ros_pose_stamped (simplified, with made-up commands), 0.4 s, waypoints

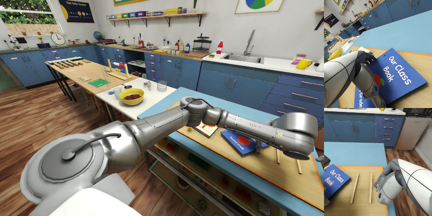R 665 -287 83, -3 50 -87, 93 -31 -21, 0, tips 22 48 87, 19 50 134, 6 47 81, -11 36 72. L 674 -58 21, 0 0 -100, -55 -84 0, 104, tips 7 27 125, 25 -129 124, 7 -129 126, -11 -129 120. Base. Camera 124 52 488, 63 50 -59, 62 -78 0
right_pose: {position: {x: 0.6652, y: -0.2866, z: 0.0828}, orientation: {x: -0.797, y: -0.546, z: -0.131, w: 0.223}}
right_gripper: {position: 0.0000}
right_thumb: {thumb_x: 0.0225, thumb_y: 0.0476, thumb_z: 0.0866}
right_index: {index_x: 0.0188, index_y: 0.0502, index_z: 0.1340}
right_middle: {middle_x: 0.0064, middle_y: 0.0473, middle_z: 0.0806}
right_ring: {ring_x: -0.0109, ring_y: 0.0358, ring_z: 0.0722}
left_pose: {position: {x: 0.6739, y: -0.0583, z: 0.0211}, orientation: {x: 0.958, y: -0.287, z: 0.002, w: 0.001}}
left_gripper: {position: 0.1037}
left_thumb: {thumb_x: 0.0067, thumb_y: 0.0271, thumb_z: 0.1253}
left_index: {index_x: 0.0251, index_y: -0.1287, index_z: 0.1239}
left_middle: {middle_x: 0.0069, middle_y: -0.1286, middle_z: 0.1257}
left_ring: {ring_x: -0.0113, ring_y: -0.1295, ring_z: 0.1202}
base: {forward: 0.0000, left: 0.0000, turn_left: 0.000}

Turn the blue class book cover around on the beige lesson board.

right_pose: {position: {x: 0.6650, y: -0.2864, z: 0.0831}, orientation: {x: -0.800, y: -0.542, z: -0.133, w: 0.222}}
right_thumb: {thumb_x: 0.0229, thumb_y: 0.0486, thumb_z: 0.0871}
right_index: {index_x: 0.0188, index_y: 0.0521, index_z: 0.1344}
right_middle: {middle_x: 0.0064, middle_y: 0.0473, middle_z: 0.0807}
right_ring: {ring_x: -0.0109, ring_y: 0.0357, ring_z: 0.0722}
left_pose: {position: {x: 0.6737, y: -0.0582, z: 0.0234}, orientation: {x: 0.997, y: -0.076, z: 0.000, w: 0.003}}
left_thumb: {thumb_x: 0.0047, thumb_y: 0.0181, thumb_z: 0.1284}
left_index: {index_x: 0.0248, index_y: -0.1248, index_z: 0.1257}
left_middle: {middle_x: 0.0066, middle_y: -0.1242, middle_z: 0.1264}
left_ring: {ring_x: -0.0113, ring_y: -0.1292, ring_z: 0.1205}
base: {forward: -0.0004, left: -0.0004, turn_left: 0.000}
